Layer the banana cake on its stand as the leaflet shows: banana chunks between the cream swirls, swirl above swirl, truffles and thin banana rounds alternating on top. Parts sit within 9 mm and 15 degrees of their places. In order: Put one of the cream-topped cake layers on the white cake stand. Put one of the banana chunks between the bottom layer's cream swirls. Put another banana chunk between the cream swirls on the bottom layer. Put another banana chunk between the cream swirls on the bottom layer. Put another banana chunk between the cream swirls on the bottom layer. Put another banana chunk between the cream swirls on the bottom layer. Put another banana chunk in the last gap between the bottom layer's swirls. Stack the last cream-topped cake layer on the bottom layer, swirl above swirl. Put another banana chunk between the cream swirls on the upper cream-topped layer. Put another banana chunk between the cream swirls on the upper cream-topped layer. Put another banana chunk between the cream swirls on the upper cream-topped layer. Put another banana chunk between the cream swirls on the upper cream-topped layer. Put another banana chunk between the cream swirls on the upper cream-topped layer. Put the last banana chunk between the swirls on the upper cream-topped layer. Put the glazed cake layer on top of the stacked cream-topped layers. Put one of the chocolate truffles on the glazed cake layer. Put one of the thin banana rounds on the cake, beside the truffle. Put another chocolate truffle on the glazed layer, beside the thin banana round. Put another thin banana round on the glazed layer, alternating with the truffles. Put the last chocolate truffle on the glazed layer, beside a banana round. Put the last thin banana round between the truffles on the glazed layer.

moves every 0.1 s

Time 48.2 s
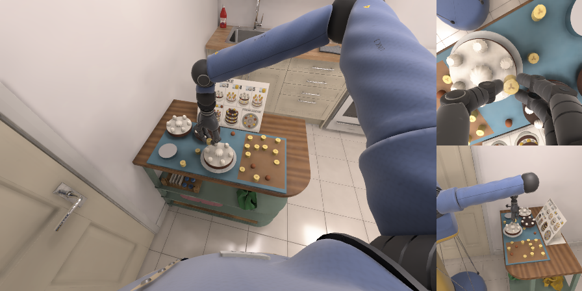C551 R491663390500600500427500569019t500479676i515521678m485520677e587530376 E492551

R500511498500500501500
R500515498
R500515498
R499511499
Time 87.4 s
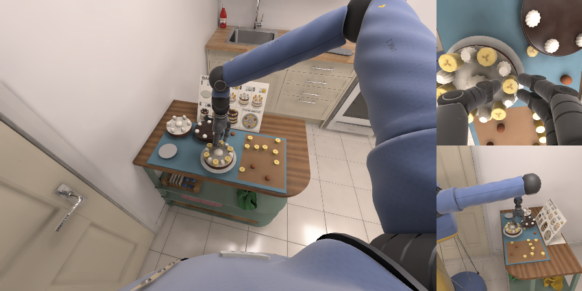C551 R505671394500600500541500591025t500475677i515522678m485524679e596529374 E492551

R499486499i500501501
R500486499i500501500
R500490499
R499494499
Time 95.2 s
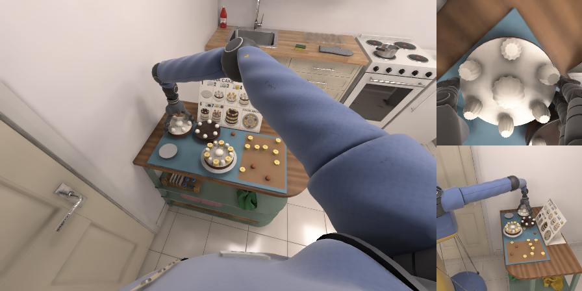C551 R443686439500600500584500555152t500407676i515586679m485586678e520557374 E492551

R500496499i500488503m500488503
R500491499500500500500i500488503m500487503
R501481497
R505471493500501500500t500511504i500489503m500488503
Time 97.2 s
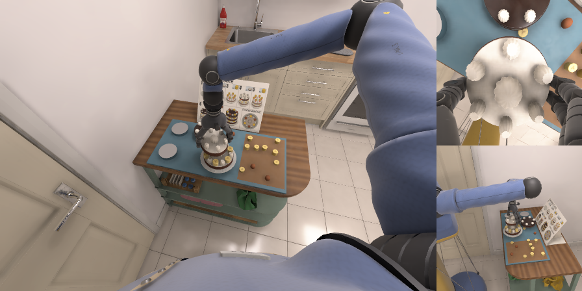C551 R498658384499600501596500530131t500420678i515573679m485573679e598533374 E492551

R514509484499501500500
R507508491t500513501i500489501m500488501
R502505495499501499500
hold
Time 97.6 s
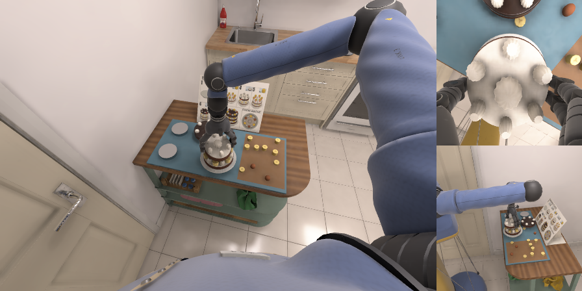C551 R502662380500600500596500528127t500422677i515571679m485571679e601536373 E492551

hold
hold
R501502499500499500500t500513501i500488500m500488500
R501507499t500511501i500490500
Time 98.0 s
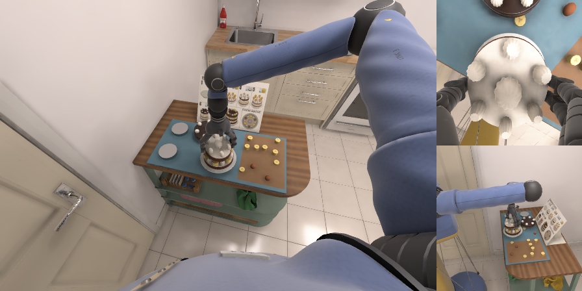C551 R503663380500600500596500529125t500423677i515570679m485570679e602536373 E492551

R500509499t500510501m500490500
R499509499i500493501m500492501
R499506499t500509502i500494501m500493501
R499503499
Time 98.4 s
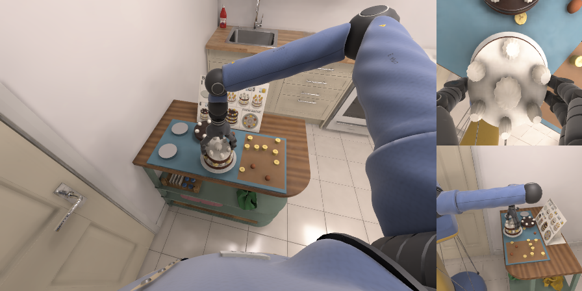C551 R503667380500600500596500529124t500423677i515569679m485569679e601539373 E492551

Rm500493501
Rt500508501
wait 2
R500500498t500504501i500497501m500497501
Rt500500501i500500501m500501500
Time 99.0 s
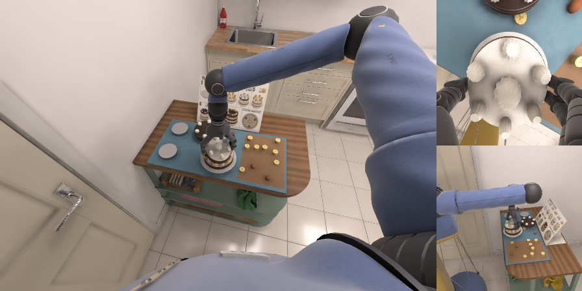C551 R503668380500600500596500529124t500423677i515570679m485569679e601540374 E492551

R499499499t500498500i500501500m500501500
Rt500498500i500502500m500502500
Rt500497500i500503500m500503500
Rt500495500i500509500m500509500
Rt500488500i500515500m500515500
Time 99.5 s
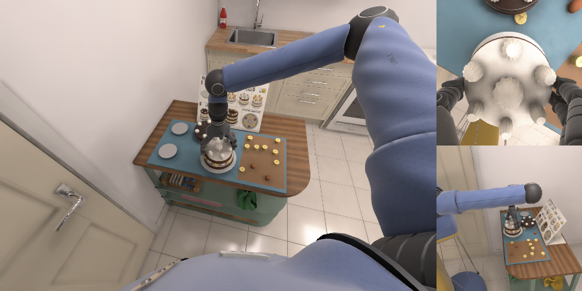C551 R503668380500600500596500529139t500416677i515578679m485578679e601540374 E492551

Rt500488498i500515498m500515498
Rt500491498i500513497m500513497
Rt500495498
Rm500505499
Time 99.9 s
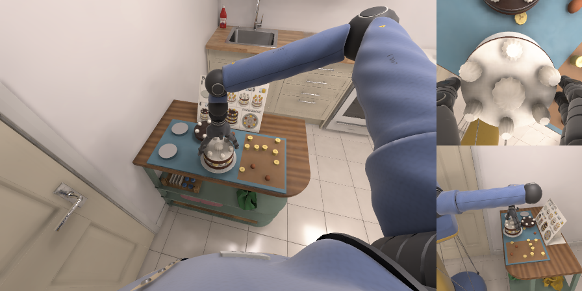C551 R503668380500600500596500529152t500404674i515593676m485593676e601540374 E492551

hold
hold
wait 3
R499497498e500495500
R499493498501500500500e502494499
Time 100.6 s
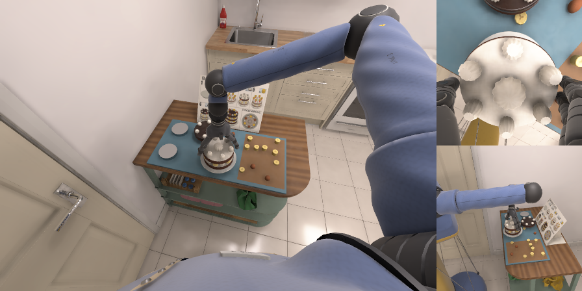C551 R503668380500600500596500529152t500404674i515594676m485595676e601539374 E492551

R499486499
R500480499
R500475500
R499476499
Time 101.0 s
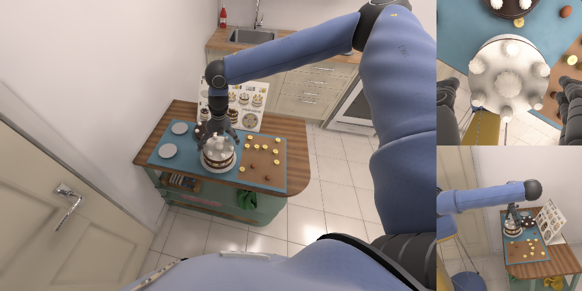C551 R503658380499600501596500529152t500404674i515594676m485595676e602534373 E492551

R498479499e501485498
R499486499e498485499
R499492499e499489499
R499496499
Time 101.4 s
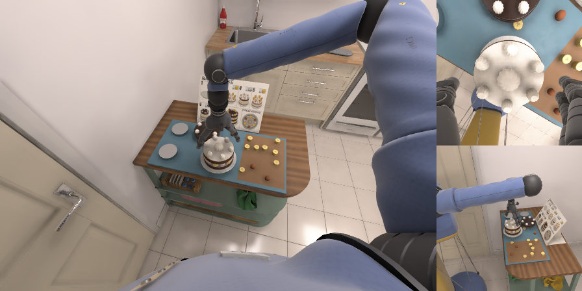C551 R503654380500600501596500529152t500404674i515594676m485595676e602528372 E492551

hold
hold
hold
R500495500t500514503i500492502m500490502
R502492502t500517503i500488502m500486502
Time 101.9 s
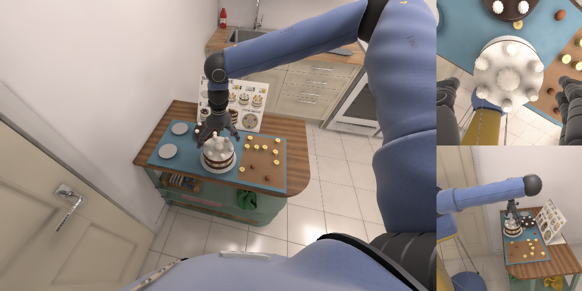C551 R503653380500600500596500529152t500407675i515592677m485592677e602527372 E492551

R508489506t500515501m500490501
R514487510t500509500i500488500m500488500
R520488515499500499500t500506500i500489500m500488500
R524491519t500504500i500489500m500488500
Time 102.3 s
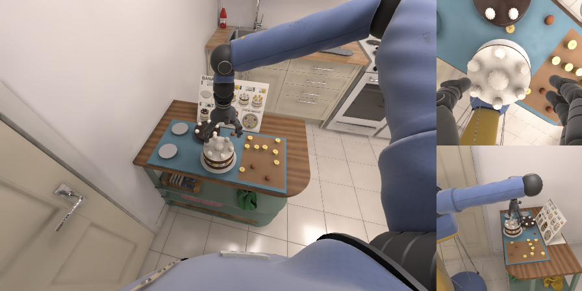C551 R508649384500600500596500529132t500423677i515578678m485577678e608524369 E492551

R525495522500500500500t500504500i500489500m500489500
R526498522t500505500i500489500m500488500e520498491
R527500521t500507500i500489500m500488500
R526501521t500508500i500488500m500488500
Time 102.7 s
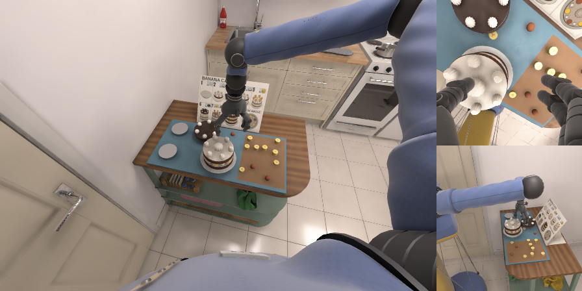C551 R521648395500600500596500529109t500430677i515562678m485560678e617523365 E492551

R525504521t500509500i500488500m500488500
R525507521t500509500i500488500m500488500
R525510520t500509500i500488500m500488500
R524511519501499499500t500509500i500488500m500488500
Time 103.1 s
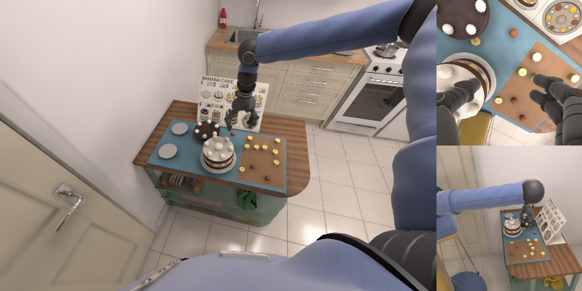C551 R533652405500600499596500529084t500441677i515548678m485546678e624526363 E492551

R523514519t500509500i500488500m500488500
R522517518t500509500i500488500m500488500
R520521516500500500500t500511500i500494500m500495500e505511499
R518523515t500512500i500495500m500495500
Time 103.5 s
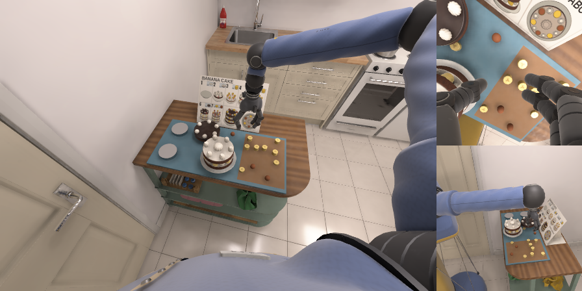C551 R543660413500600499595500530059t500452677i515535678m485533678e626530362 E492551

R515526513t500512500i500496500m500498500
R513528509i500499500m500499500
R509528506t500505499i500494499m500495499
R506527504t500504500i500499500m500499500
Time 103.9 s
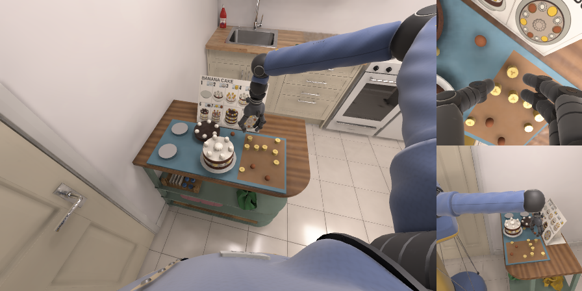C551 R549672418500600499595500530045t500464677i515531678m485531678e627537362 E492551

R503523502t500506499i500496499m500496499
R501517500t500512497i500493498m500493498
R500511499t500501500i500501500m500502500
R499506499m500504501
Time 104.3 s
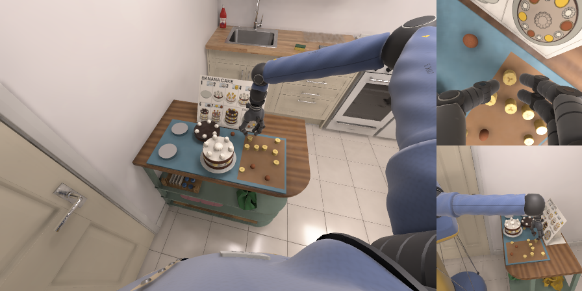C551 R550681419500600499595500530031t500472675i515526677m485525677e626542363 E492551

R499502499
hold
hold
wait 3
R498498499
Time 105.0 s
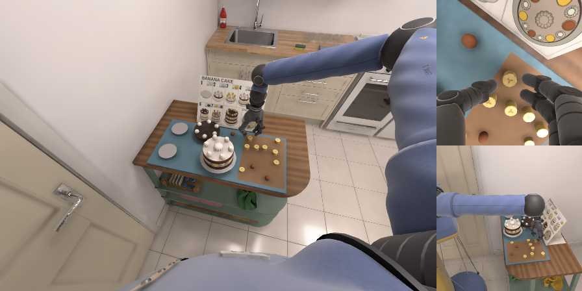C551 R550682419500600500595500530040t500468677i515530678m485530678e626543363 E492551

hold
hold
hold
R500504498
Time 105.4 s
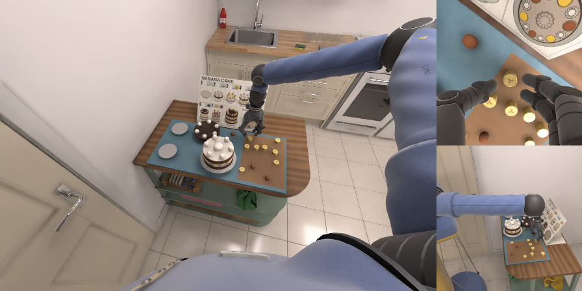C551 R550682419500600500595500530040t500468677i515530678m485530678e626543363 E492551

R501510498
R501514498
R500514499501499500500
R499510499
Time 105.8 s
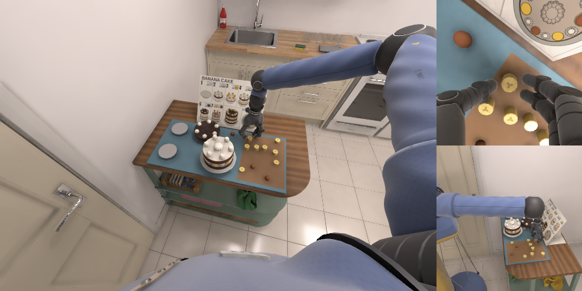C551 R550688419500600500595500530040t500468677i515530678m485530678e625546364 E492551

R499505499
R499501499
hold
hold
Rt500504500i500496500m500496500
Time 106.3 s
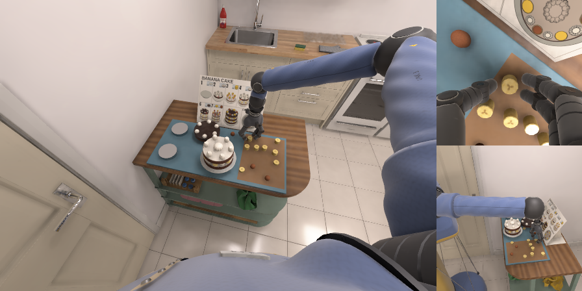C551 R550690419500600500595500531040t500468677i515530678m485530678e625548364 E492551

Rt500512500i500489500m500488500
Rt500512500i500489500m500488500
Rt500501500i500499500m500499500
Rt500503499i500498500m500498499
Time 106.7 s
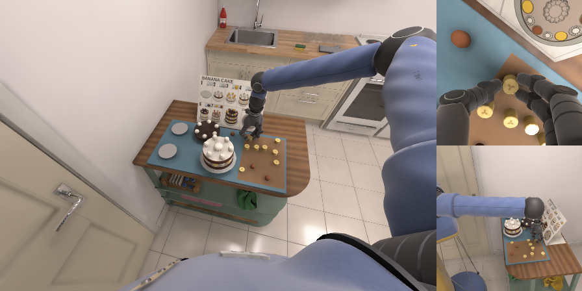C551 R550690419500600500595500531023t500477677i515522678m485522679e625548364 E492551

Rt500507497i500496498m500495498
Rt500510497i500492498m500492498
R499493499
R499487498e500492500
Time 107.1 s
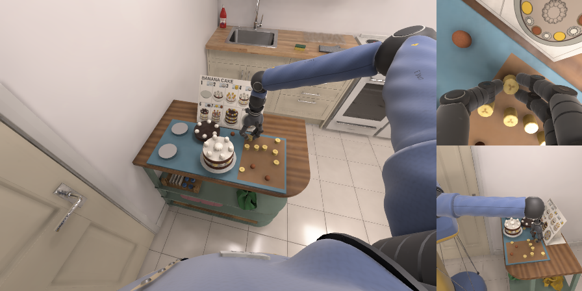C551 R550688419500600500595500531019t500479676i515520678m485520678e625547364 E492551

R497477497500497500500t500506498i500495498m500495498
R493470496499494500500t500504499i500497499m500496499
R488465493499489500500
R482463490500485500500t500505498i500496499
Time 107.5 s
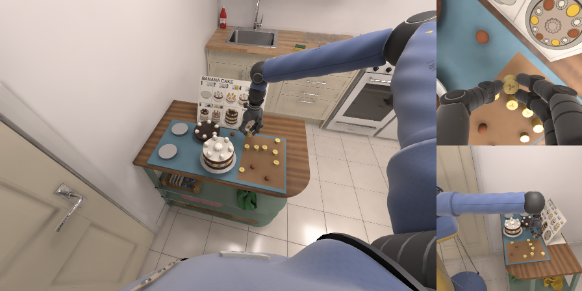C551 R546676417500600500590500543019t500479676i515520677m485520678e626540363 E492551

R477464488500484500500t500507498m500495499
R475467485499484499500t500506498m500496499
R473471484499483499500t500506498m500495498
R470473484499483500500t500507498i500494499m500494498e483480505
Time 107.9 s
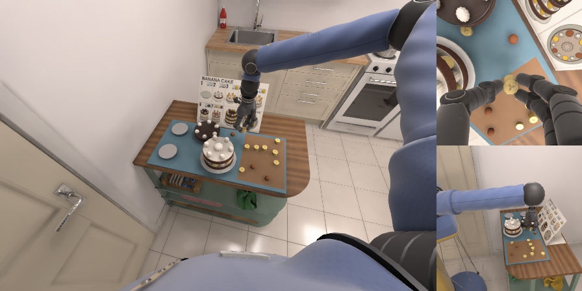C551 R535662411500600500577500564019t500479676i515520678m485520678e622530364 E492551

R469475482499483500500e483482505
R468476481500483500500i500495498
R467478481500484500500t500506498i500496498m500495498
R466481481499484500500t500504499i500497499m500496499
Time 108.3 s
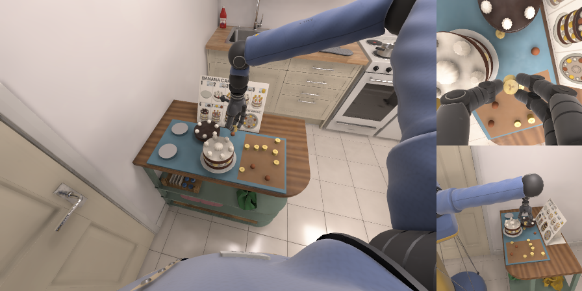C551 R521652403500600501558500582019t500479676i515520678m485520678e614522366 E492551

R466485481499484500500t500504498
R469489482500486500500
R474494485500489500500
R479499488499492500500e482499506
